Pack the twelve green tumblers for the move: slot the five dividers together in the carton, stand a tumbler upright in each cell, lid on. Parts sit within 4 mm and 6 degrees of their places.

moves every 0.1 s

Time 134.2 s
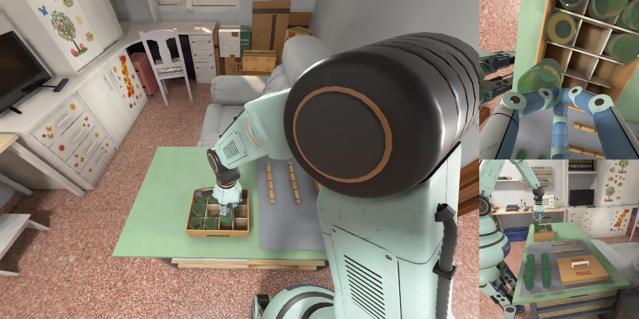C550 R491649316499600492526508596000t500492646i503504645m496504644e526521277

R493505501
R498501501
R500500501500500501500t500526482i481478478m518481482
R500500500
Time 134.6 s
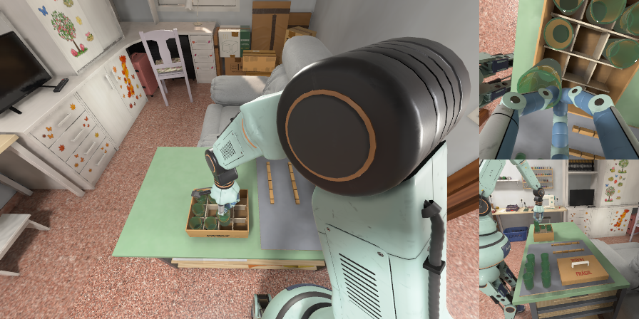C550 R489650317498600492526508596000t500492646i503504645m496504644e525522278

hold
R500501500
R501505500500500501500i481478479m517480483
R501511499
R501521499501500501500
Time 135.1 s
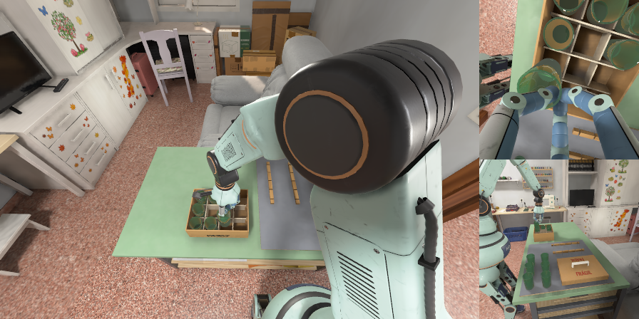C550 R489652317497600492526509596000t500492646i503504645m496504644e524523279

R501530499501500501500
R501534499t500527481i482477479m516480484
R501533500
R501527500
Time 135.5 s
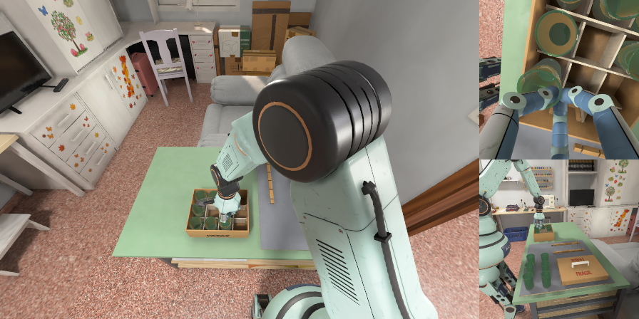C550 R489666316496600492526508596000t500492646i504504645m496504644e520530286

R500519500
R500512500
R500508500t500521487i484484485m514488489
R500504500t500508496i495493496m504494497
